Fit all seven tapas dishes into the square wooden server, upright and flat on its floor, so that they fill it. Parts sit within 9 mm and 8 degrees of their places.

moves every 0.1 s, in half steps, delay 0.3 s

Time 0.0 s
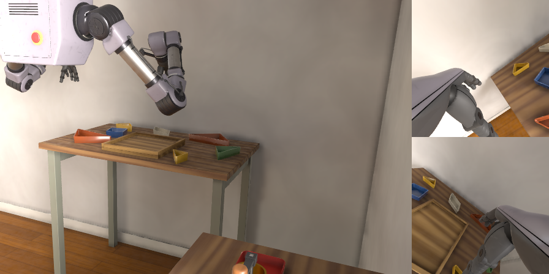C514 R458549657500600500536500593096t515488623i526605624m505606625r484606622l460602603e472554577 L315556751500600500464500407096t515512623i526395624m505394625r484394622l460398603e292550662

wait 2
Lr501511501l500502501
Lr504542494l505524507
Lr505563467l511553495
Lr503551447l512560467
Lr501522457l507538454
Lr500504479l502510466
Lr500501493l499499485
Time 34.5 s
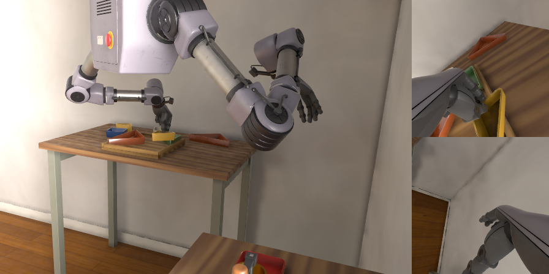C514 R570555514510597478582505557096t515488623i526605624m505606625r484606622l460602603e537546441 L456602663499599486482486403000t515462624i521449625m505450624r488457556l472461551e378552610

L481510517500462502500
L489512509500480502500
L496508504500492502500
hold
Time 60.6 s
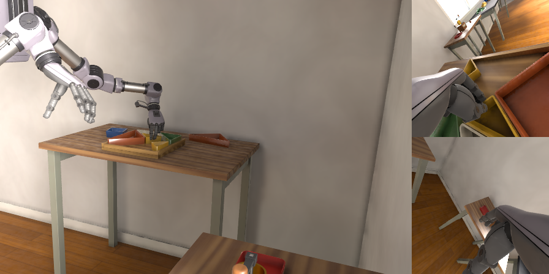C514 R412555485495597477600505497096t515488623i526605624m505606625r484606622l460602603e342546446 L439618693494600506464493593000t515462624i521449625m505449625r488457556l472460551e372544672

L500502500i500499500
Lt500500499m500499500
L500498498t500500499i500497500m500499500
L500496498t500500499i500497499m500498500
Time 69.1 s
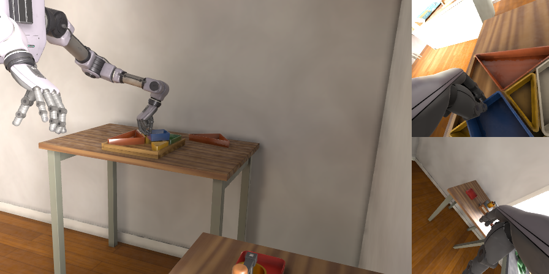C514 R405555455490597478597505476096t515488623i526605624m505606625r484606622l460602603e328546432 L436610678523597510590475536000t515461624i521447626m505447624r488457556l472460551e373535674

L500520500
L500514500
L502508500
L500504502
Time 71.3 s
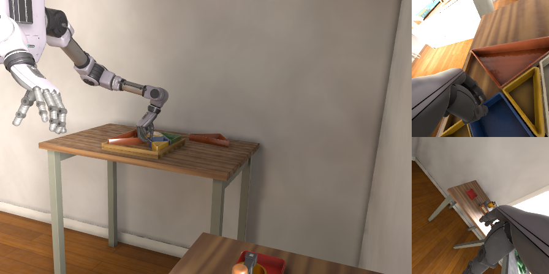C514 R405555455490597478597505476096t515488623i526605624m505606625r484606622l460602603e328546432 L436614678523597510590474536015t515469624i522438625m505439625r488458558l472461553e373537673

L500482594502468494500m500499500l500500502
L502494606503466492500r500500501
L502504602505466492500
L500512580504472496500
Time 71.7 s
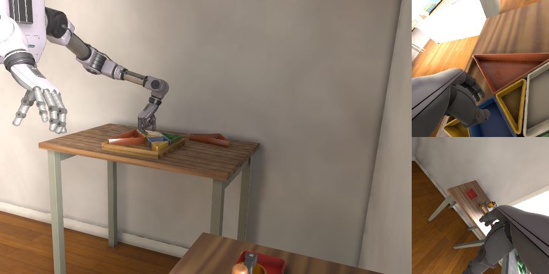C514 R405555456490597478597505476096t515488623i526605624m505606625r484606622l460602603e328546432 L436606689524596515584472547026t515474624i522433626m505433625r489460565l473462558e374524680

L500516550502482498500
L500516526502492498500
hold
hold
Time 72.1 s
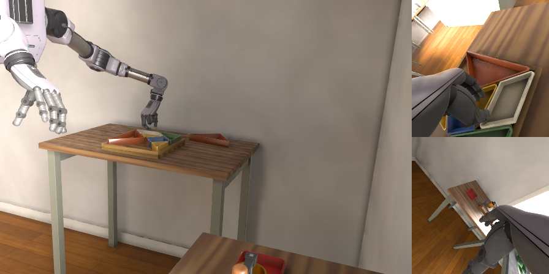C514 R405555456490597478597505476096t515488623i526605624m505606625r484606622l460602603e328546432 L437607709523595521570468564026t515474624i522433626m505433625r489460566l473462559e379527677

hold
hold
B502500501
B508501502
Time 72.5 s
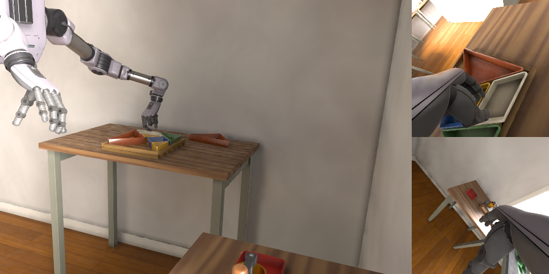C514 R405555455490597478597505476096t515488623i526605624m505606625r484606622l460602603e328546432 L437608711524594523568467565026t515474624i522433626m505433625r489460566l473462559e379528676

B518501505
L504500500 B528502508
B537503510
B546504512
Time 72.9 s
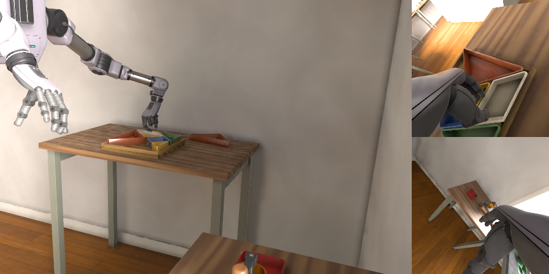C514 R409555455490597478597505477096t515488623i526605624m505606625r484606622l460602603e332546431 L438608711523594523568467565026t515474624i522433626m505433625r489460566l473462559e382528676

B553504514
B560505516
B565505518
B569506519
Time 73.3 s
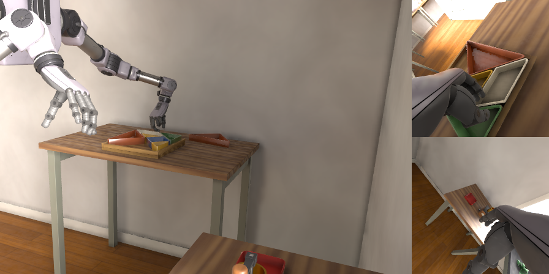C514 R430555455491597478598505480096t515488623i526605624m505606625r484606622l460602603e354546428 L451608711523594524566467568026t515474624i522433626m505433625r489460566l473462559e395528675

B572506519
B572506519
B572506519
B571506520
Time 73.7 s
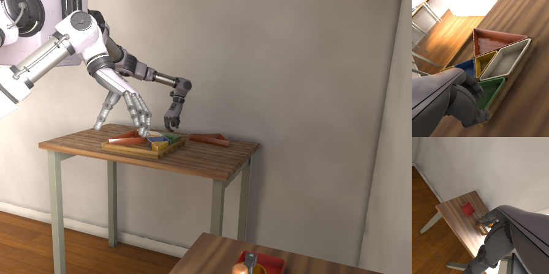C514 R463555456492597477599505485096t515488623i526605624m505606625r484606622l460602603e388546425 L470608713522594525562467571026t515474624i522433626m505433625r489460566l473462559e416528673

B569506519
B564505517
B560505516
B553504514
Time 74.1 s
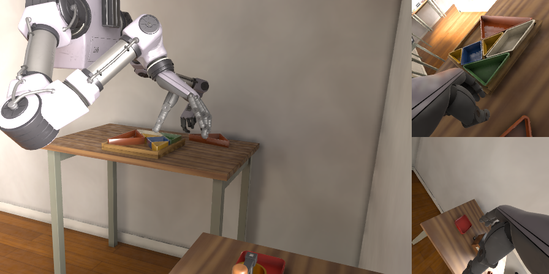C514 R497555458494597477599504491096t515488623i526605624m505606625r484606622l460602603e424546423 L491608715520594526558467574026t515474624i522433626m505433625r489460566l473462559e438528673

B545503512
B537503510
B528502508
B519501505
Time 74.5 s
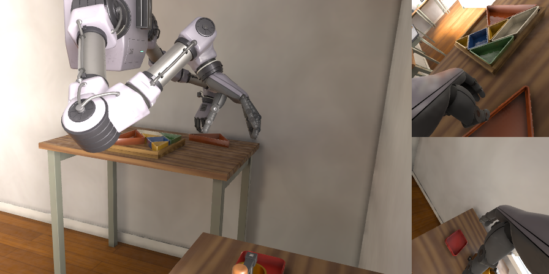C514 R523555461494597477600505495096t515488623i526605624m505606625r484606622l460602603e452546423 L506608718519594527555467577026t515474624i522433626m505433625r489460566l473462559e456528673

hold
hold
hold
hold
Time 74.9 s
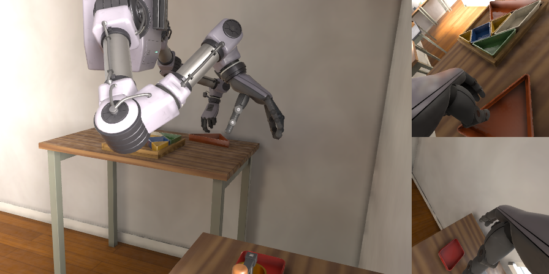C514 R533555463495597477600505497096t515488623i526605624m505606625r484606622l460602603e462546424 L512608719518594527554467578026t515474624i522433626m505433625r489460566l473462559e462528674

hold
hold
hold
L498514502t500498500i500503500m500503500
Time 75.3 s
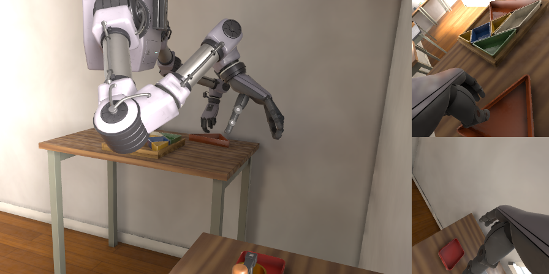C514 R532555463495597477600505497096t515488623i526605624m505606625r484606622l460602603e462546424 L511608719518594527554467578026t515474624i522433626m505433625r489460566l473462559e462528674

L498528504t500496500i499506500m500505500
L498540502t500496500m500505500
L498544502t500496500i499506500m500505500
L498542502t500496500i499506500m500505500
L500534500i499506500m500505500
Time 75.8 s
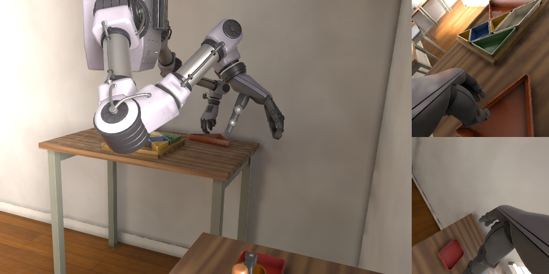C514 R532555463495597477600505497096t515488623i526605624m505606625r484606622l460602603e462546424 L511612719518595527554467578020t515471624i522437626m505436625r489460566l473462559e465532671

L502522500t500496500i499506500m500506500
L500512500t500496500i500502499m500506500
L500506502t500496500m500506500
Lt500496500
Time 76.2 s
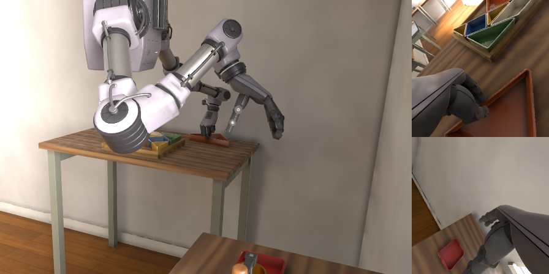C514 R532555463495597477600505497096t515488623i526605624m505606625r484606622l460602603e462546424 L510620720519595527554468578009t515467624i521443626m505442626r489460566l473462559e472537666

Lt500495498i500503499m500503498
Lt502480492i499511496m500509494r500500498l500500498
Lt504468483i499517493m500516490r500500497
Lt505464481i499518492m500517490l500500497
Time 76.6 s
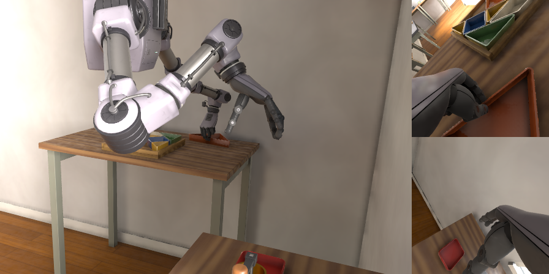C514 R532555463495597477600505497096t515488623i526605624m505606625r484606622l460602603e462546424 L511621720519594527554467578003t515464625i521445625m505447626r489460566l473462559e473537666

L500500500m500517490r500500497
Lr500500497l500500498
L500498500l500500498
L500492502r500500497l500500498
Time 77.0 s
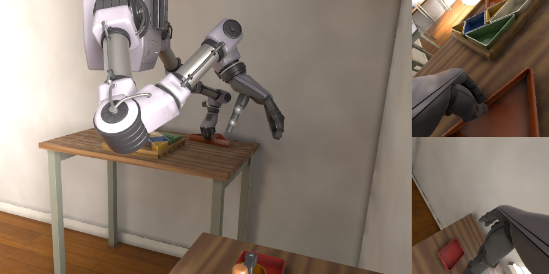C514 R532555463495597477600505497096t515488623i526605624m505606625r484606622l460602603e462546424 L511621720518595527554467578000t515462624i521448624m505448625r489460563l473462557e473537665

L500482502
L502462502r500499497l500499498
L502444498
L507428485500504500500
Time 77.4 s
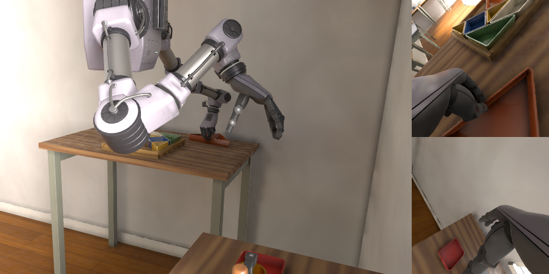C514 R532555462495597477600505497096t515488623i526605624m505606625r484606622l460602603e462546424 L510621720518595527554468578000t515462624i521448625m505448625r489460559l473462554e471537666

L513428465500508500500r500499499l500499498
L521440437500514500500
L527460416500518500500
L532480400498520500500r500499499l500499499
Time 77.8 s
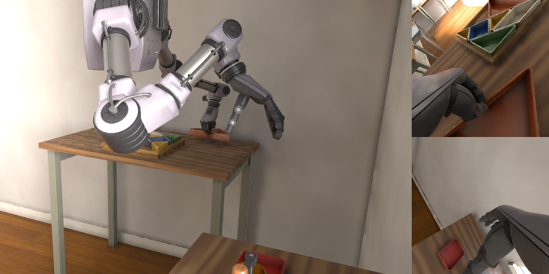C514 R532555463495597477600505497096t515488623i526605624m505606625r484606622l460602603e462546424 L511609717518595527555468577000t515462624i521448625m505448625r488459557l473461553e460526675

L533492394498522500500
L529500408498520498500
L524504430498516498500
L515508459500510500500
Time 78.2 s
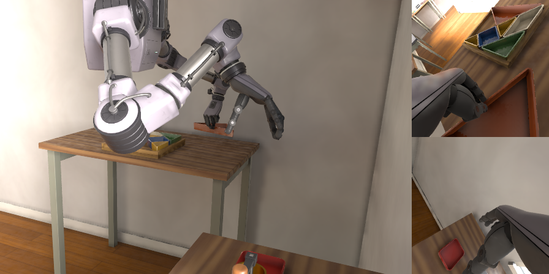C514 R532555463495597477600505497096t515488623i526605624m505606625r484606622l460602603e462546424 L517602700521595524565468569000t515462624i521448625m505448625r488458556l472460551e455518679

L510508477
hold
L502500500500500498500
hold
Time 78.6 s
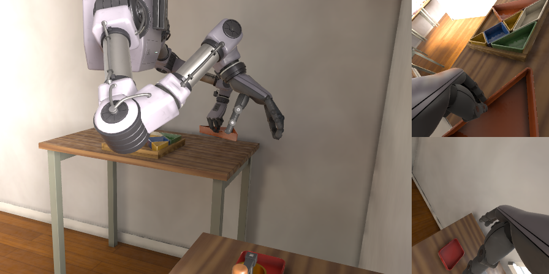C514 R532555463495597476600505497096t515488623i526605624m505606625r484606622l460602603e462546424 L521604687523595522571468562000t515462624i521448625m505448625r488457556l472460550e455525676

hold
B499499501
B495495507
L500498500 B487487518
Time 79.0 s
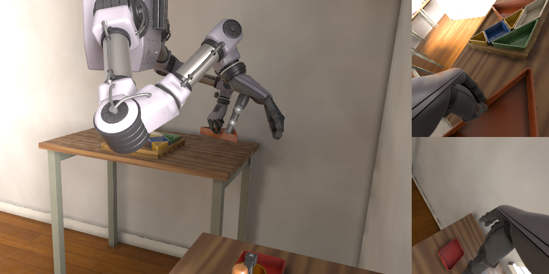C514 R532555463495597477600505497096t515488623i526605624m505606625r484606622l460602603e462546424 L521604686524595521571468562000t515462624i521448625m505448625r488457556l472460550e455525675

B478476532
B470467544
B463458555
B459453561
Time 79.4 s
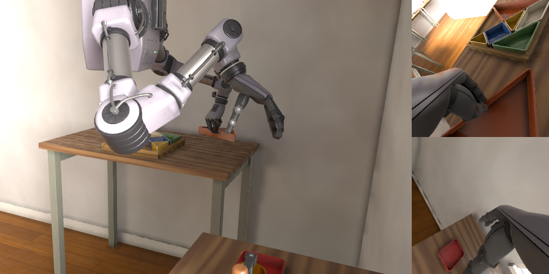C514 R532555463496597476600505500096t515488623i526605624m505606625r484606622l460602603e463546420 L513604686523595522569468565000t515462624i521448625m505448625r488457556l472460550e444525672

B457451564
Lt506465480i499518491m500516491 B456450565
B458453562
B462457558
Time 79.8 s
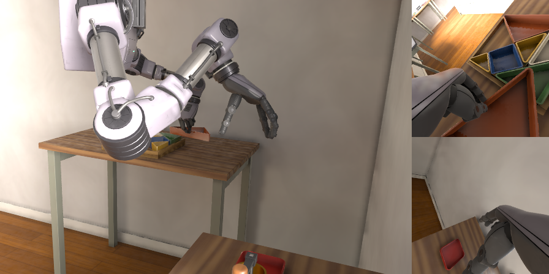C514 R527555461499597476599505516096t515488623i526605624m505606625r484606622l460602603e466546408 L473604679519595525558468575000t515462624i521448625m505448625r488457556l472460550e405525653

B468464548
B476473536
B485483523
B493493511
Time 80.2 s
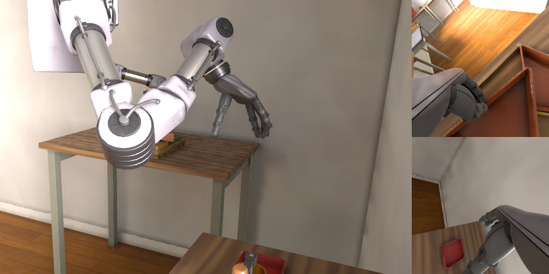C514 R522555459503597476594505533096t515488623i526605624m505606625r484606622l460602603e471546397 L431604664515595528544468584000t515462624i521448625m505448625r488457556l472460550e371525628

hold
hold
hold
hold
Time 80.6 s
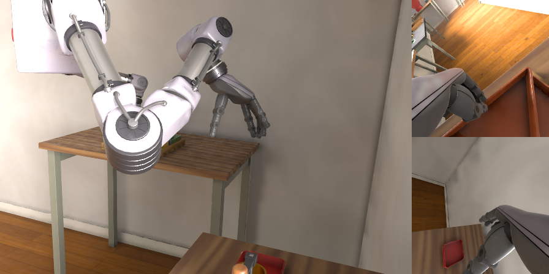C514 R521555458505597476592505538096t515488623i526605624m505606625r484606622l460602603e473546394 L419604657513595529539468586000t515462624i521448625m505448625r488457556l472460550e363525621

hold
hold
L500504498504502500500
L498514494506502502500
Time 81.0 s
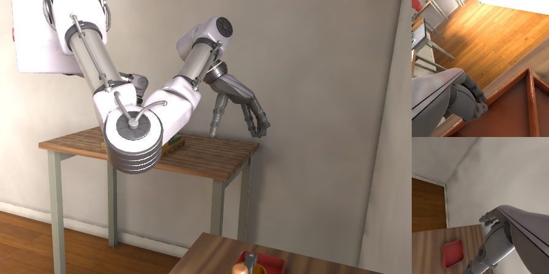C514 R521555459505597476592505538096t515488623i526605624m505606625r484606622l460602603e473546394 L419604658513595529539468586000t515462624i521448625m505448625r488457556l472460550e363525621

L499524492
L500528496
L500532500502500500500
L500532500
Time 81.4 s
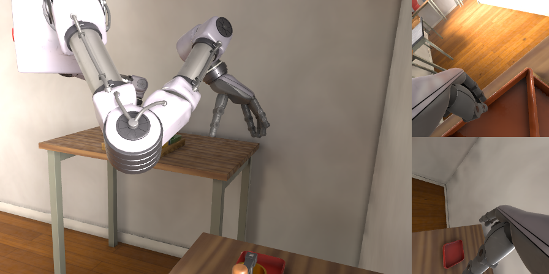C514 R521555459505597476592505538096t515488623i526605624m505606625r484606622l460602603e473546394 L419607657512594531541467585000t515462624i521448625m505448625r488457556l472460550e363529619

L500530500
L500524502
L500518502
L500512500
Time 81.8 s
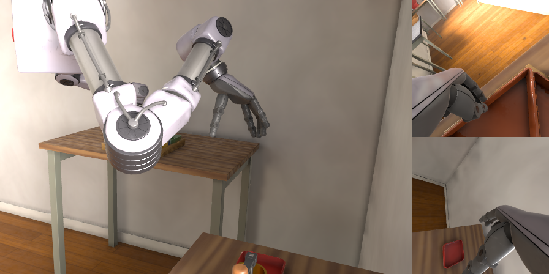C514 R521555458505597476592505538096t515488623i526605624m505606625r484606622l460602603e473546394 L419614656512594531541467585000t515462624i521448625m505448625r488457556l472460550e366537615

L500508500
hold
L502500502
hold
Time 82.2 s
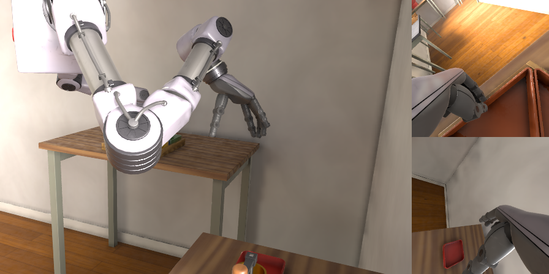C514 R521555459505597476592505538096t515488623i526605624m505606625r484606622l460602603e473546394 L418617657512594531541467585000t515462624i521448625m505448625r488457556l472460550e367540613

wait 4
L500500502
hold
hold
hold
L502502500t503481493i499510496m500508496
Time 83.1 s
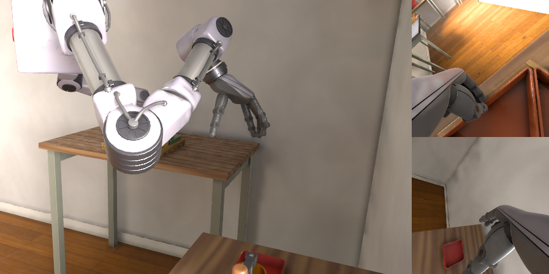C514 R521555459505597476592505538096t515488623i526605624m505606625r484606622l460602603e473546394 L419617657512594531541467585000t515462624i521448625m505448625r488457556l472460550e368541613

L502504500t500499500i500501500m500501500
L500502500t500501500i500499500m500499500
hold
L500498498t500499499i500499500m500498500
L498494496t500500499i500498500
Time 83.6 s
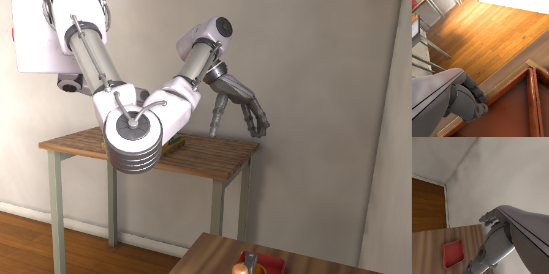C514 R521555459505597476592505538096t515488623i526605624m505606625r484606622l460602603e473546394 L419617657512594532541466585002t515464624i521447625m505448625r488457556l472460550e368541612

L498488498t500503499i501494500m500495500r500500501
L500478498t500507500i501491500m500490500r500502505l500501504
L502458498t500510500i501489500m500487500r500501505
L507438493t500511501i501488501m500487501r500501505l500501504
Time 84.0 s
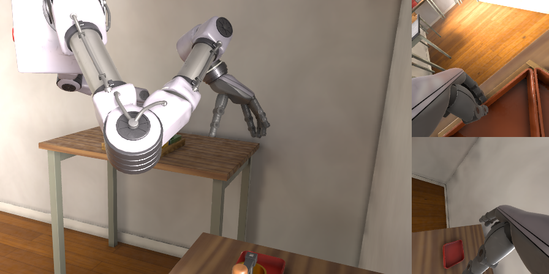C514 R521555459505597477592505538096t515488623i526605624m505606625r484606622l460602603e473546394 L419616657512594532541466585006t515466624i521444625m505445625r488457556l472460550e367540613

L518418477t500511500i501488500m500488500r500501505l500501505
L529410460i501491500m500492500r500501505
L536412449t500504500l500501504
L534428451
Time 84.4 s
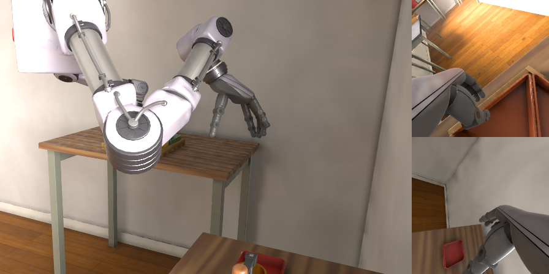C514 R521555459505597477592505538096t515488623i526605624m505606625r484606622l460602603e473546394 L420605655512594532541466585034t515478624i523430625m505430626r489459562l473461556e362527620

L525446464
L514468481
L504486494
hold
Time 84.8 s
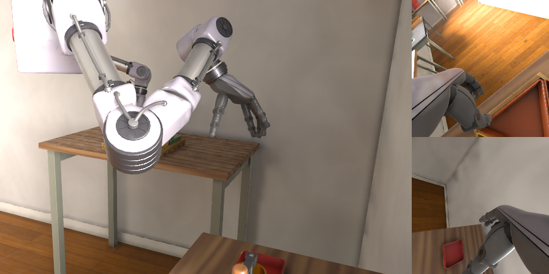C514 R521555459505597476592505538096t515488623i526605624m505606625r484606622l460602603e473546394 L427589645512594532541466585042t515482624i523425625m505425625r489460566l473462559e364503629

L500498500
hold
hold
hold
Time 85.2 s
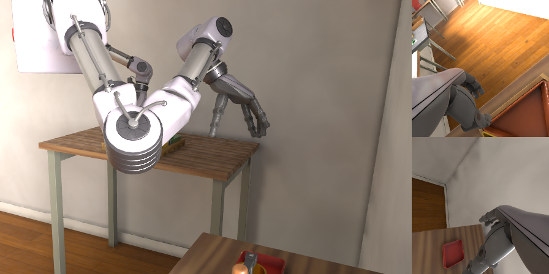C514 R521555459505597476592505538096t515488623i526605624m505606625r484606622l460602603e473546394 L427588644512594532541466585042t515482624i523425625m505425625r489460566l473462559e366496630

hold
L500500500
hold
hold
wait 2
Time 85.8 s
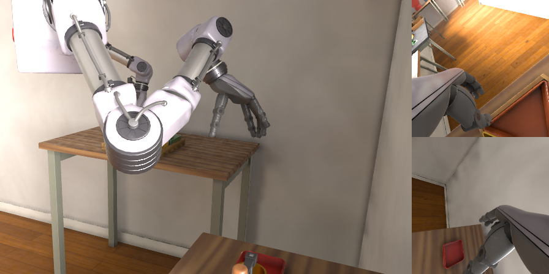C514 R521555459505597476592505538096t515488623i526605624m505606625r484606622l460602603e473546394 L427587644512594532541466585042t515482624i523425625m505425625r489460566l473462559e367495631

hold
hold
hold
hold
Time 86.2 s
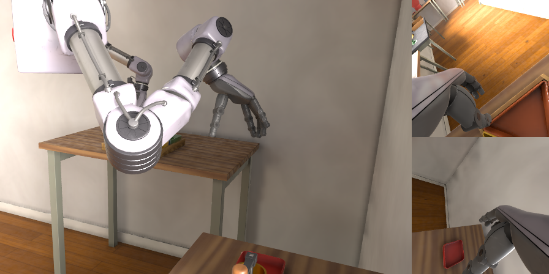C514 R521555459505597476592505538096t515488623i526605624m505606625r484606622l460602603e473546394 L427587644512594532541466585042t515482624i523425625m505425625r489460566l473462559e367495631

hold
hold
hold
hold
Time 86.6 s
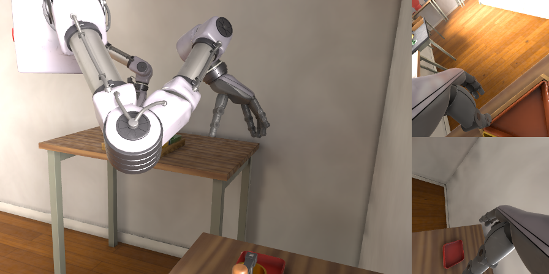C514 R521555459505597476592505538096t515488623i526605624m505606625r484606622l460602603e473546394 L427587644512594532541466585042t515482624i523425625m505425625r489460566l473462559e367495631

done
